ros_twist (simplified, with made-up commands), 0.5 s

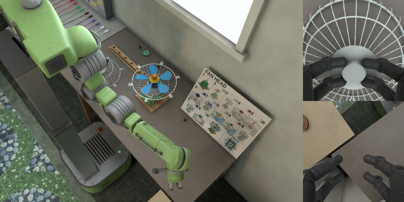R 121 -669 208, 0 1 -100, 56 83 1, 36, tips 19 -26 147, 18 26 146, -18 26 147, -18 -26 147. L 286 165 54, 0 0 -100, 100 9 0, 21, tips 18 20 129, 18 -18 130, -18 -19 131, -18 20 131. Base. Camera -165 -854 1350, 35 40 -84, 75 -66 0

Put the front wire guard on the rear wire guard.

right_twist: {linear: {x: 0.000, y: 0.000, z: 0.000}, angular: {x: 0.00, y: 0.00, z: 0.00}}
right_gripper: {position: 0.036}
right_thumb: {thumb_x: 0.000, thumb_y: 0.000, thumb_z: 0.000}
right_index: {index_x: 0.000, index_y: 0.000, index_z: 0.000}
right_middle: {middle_x: 0.000, middle_y: 0.000, middle_z: 0.000}
right_ring: {ring_x: 0.000, ring_y: 0.000, ring_z: 0.000}
left_twist: {linear: {x: 0.034, y: -0.005, z: 0.098}, angular: {x: -0.01, y: 0.01, z: 0.03}}
left_gripper: {position: 0.007}
left_thumb: {thumb_x: 0.000, thumb_y: 0.000, thumb_z: 0.000}
left_index: {index_x: 0.000, index_y: 0.000, index_z: 0.000}
left_middle: {middle_x: 0.000, middle_y: 0.000, middle_z: 0.000}
left_ring: {ring_x: 0.000, ring_y: -0.002, ring_z: -0.001}
cmd_vel: {linear: {x: 0.000, y: 0.000}, angular: {z: 0.000}}
